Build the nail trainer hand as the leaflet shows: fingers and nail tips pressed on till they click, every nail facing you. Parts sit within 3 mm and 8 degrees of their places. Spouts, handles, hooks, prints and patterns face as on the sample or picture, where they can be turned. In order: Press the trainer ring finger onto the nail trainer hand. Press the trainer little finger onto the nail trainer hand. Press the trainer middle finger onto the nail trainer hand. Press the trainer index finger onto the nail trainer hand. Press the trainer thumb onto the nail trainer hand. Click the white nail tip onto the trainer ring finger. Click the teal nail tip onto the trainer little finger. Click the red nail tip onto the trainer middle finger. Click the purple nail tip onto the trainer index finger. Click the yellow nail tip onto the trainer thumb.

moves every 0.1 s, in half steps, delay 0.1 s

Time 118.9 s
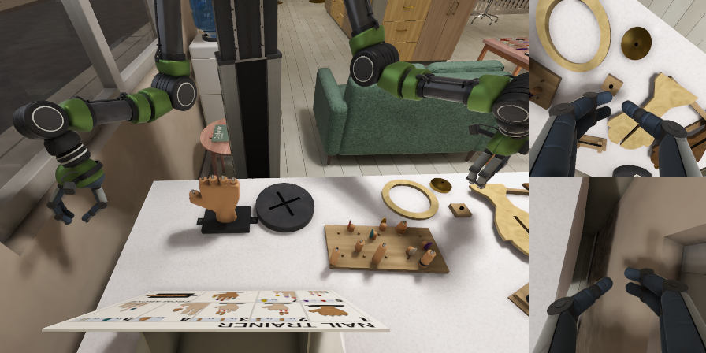C544 R385626345469587462411459479019t500483644i512519645m488519645e431589434 L638625365493599489591511539007t500511641i512487644m488487644e578576437

R540468553497578457500 L413488413500574498500
R537464557499576453500i500503501m500503501 L413486413501574496500
R537462557502576452500 L411486415501574496500
R537460559504574450500t500499500 L410488417501574494500
R537460557506572450500 L410490420501574494500
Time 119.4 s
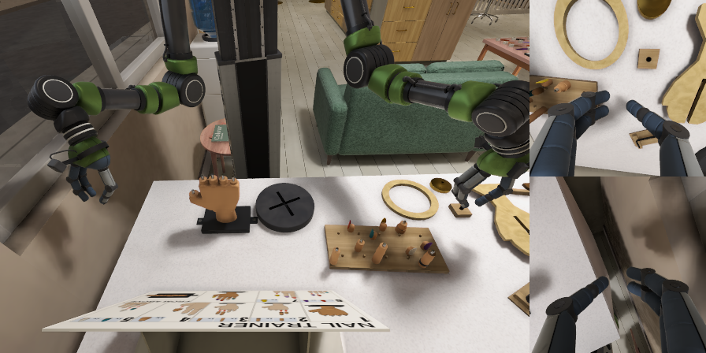C544 R394619357480595475406489532025t500479646i512521646m488521646e436591442 L619623347491599495599508487023t500521645i512481646m488481646e572575431

R538460555506568452500 L410492420501574494500
R533462548505560456500 L413492425499572494500
R529466543504552460500 L418494430499568492500
R523472536503544468500 L427498439499562492500
R520478530502536474500 L436500447499554492500
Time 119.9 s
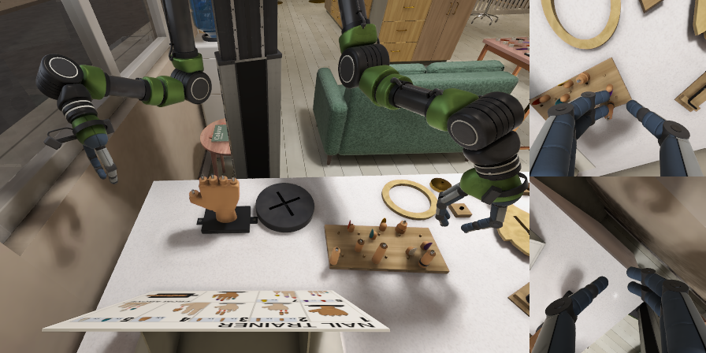C544 R401612367503599483430514570026t500478646i512521647m488521647e440592449 L601622331495600500580504440023t500521645i512481646m488481646e566572425

R513482522501526480500 L446506457499546494500
R510488516500516486500 L457514467497538493500
R506492511501510492500 L471520477497526495500
L482524489498516498500
L492518497
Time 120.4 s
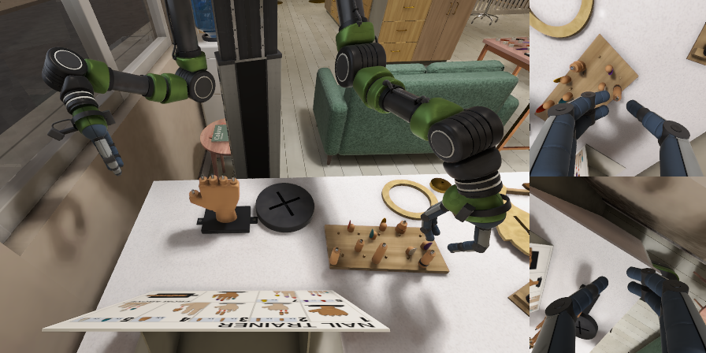C544 R404609370512598483444521580026t500478646i512521647m488521647e443592452 L592624322500600500559500419023t500521645i512481646m488481646e562570421

L498510502
hold
hold
hold
hold
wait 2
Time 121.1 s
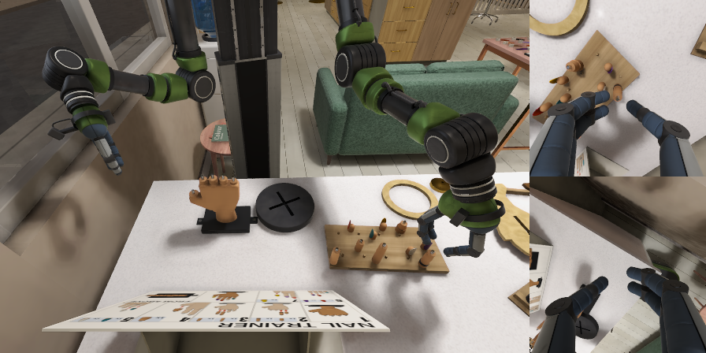C544 R404609370512598483445521581026t500478646i512521647m488521647e443592452 L591627322500600500557500418023t500521645i512481646m488481646e562570421

R499498504 L501498504
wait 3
R502498502
L500506500
L499516496498500500500
L499526496
L498530498
L500534502
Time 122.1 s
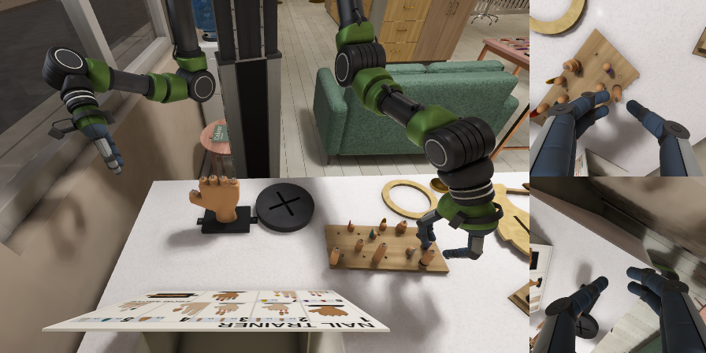C544 R404609371512598483445521581026t500478646i512521647m488521647e443592452 L591629321500600500557500418023t500521645i512481646m488481646e562570421

L499534504
L501532504
L502526502
L500516502
hold
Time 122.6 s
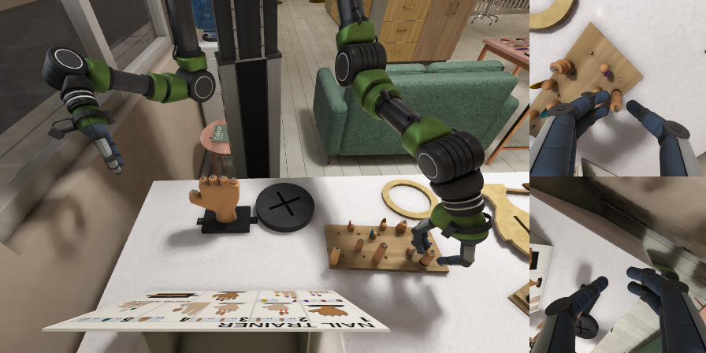C544 R404609371512598483445521581026t500478646i512521647m488521647e443592452 L591636321500600500557500418023t500521645i512481646m488481646e562569420

L500500502
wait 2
Lt500496500i500504500m500504500
hold
Lt500495500i500504500m500504500
Lt500495500i500504500m500504500
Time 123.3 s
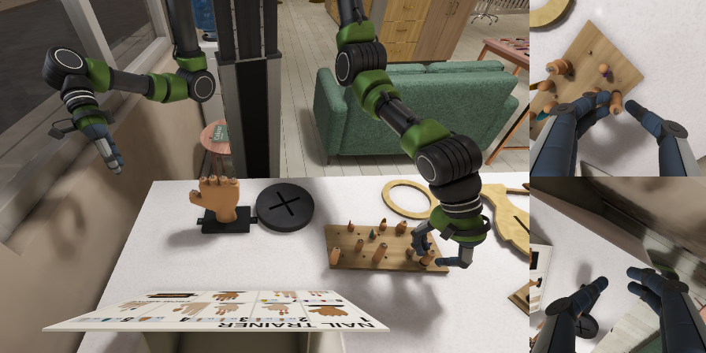C544 R404609371512598483445521581026t500478646i512521647m488521647e443592452 L591637321500600500557500418018t500518645i512483646m488483646e562569420

Lt500495500i500504500m500504500
Lt500495500i500505500m500505500
Lt500501500i500505500m500499500
Lt500501500i500505500m500499500
Lt500488495i500507497m500510497
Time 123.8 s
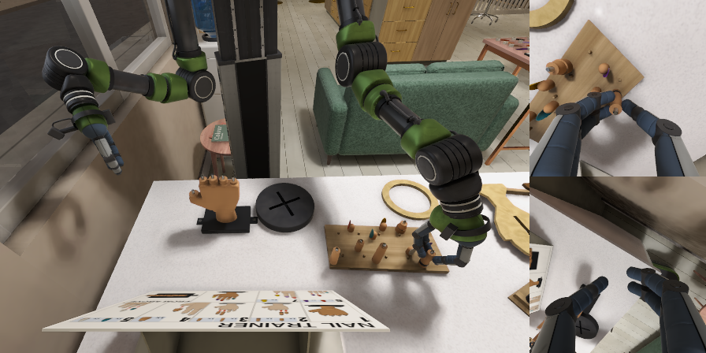C544 R404609371512598483445521581026t500478646i512521647m488521647e443592452 L591637321500600500557500418009t500514646i512488647m488486647e562569420

Lt500477489i500513493m500517493
L500492502t500479490
L500478502t500479489i500515493m500518492
L497462504
L491444503500502500500
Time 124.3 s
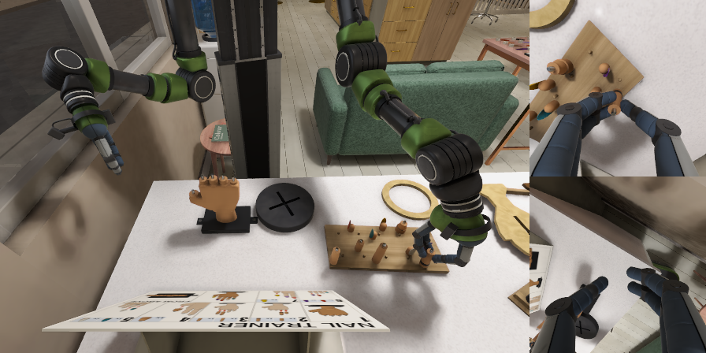C544 R404609370512598483445521581026t500478646i512521647m488521647e443592452 L591636321500600500557500418005t500511644i512490646m488487647e562569420

L473434506502504500500
L448428506504508499500
L419428511504510499500t500479489i500516492m500519491
L393426513504514499500
L375428520504518499500t500477488i500518491m500521490
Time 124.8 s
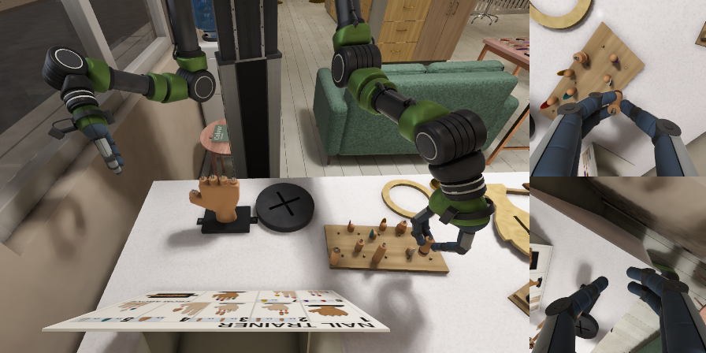C544 R404609371512598483445520581026t500478646i512521647m488521647e443592452 L584623322501600501554500416005t500510644i512490646m488487647e559571421

L364432525504520501500t500474485i500520490m500524488
L357438530504520501500t500473483i500522488m500525487
L355444533506520501500
L354450539506522501500t500473484
L355454543506522503500t500474485m500526487
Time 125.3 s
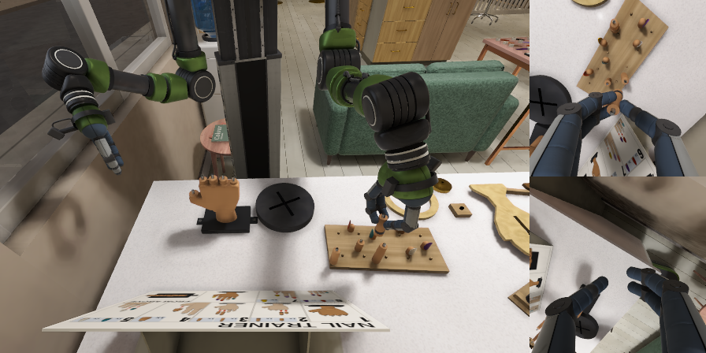C544 R404609371512598483445520581026t500478646i512521647m488521647e443592452 L556610326502600503543502410004t500509643i512490646m488487646e548574425

L357456548506522503500
L356456552504520503500
L358456554504520503500
L357458556504522503500
L359458556504522503500
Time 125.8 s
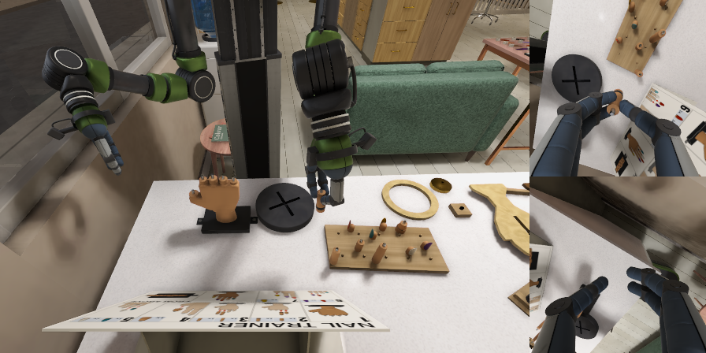C544 R404609370512598483445520581026t500478646i512521647m488521647e443592452 L525600336502600506528505404004t500509644i512490646m488487646e537576428

L359458558501522504500
L360458560501522504500
L362462561501522504500
L371466560502520502500
L383474556501520504500
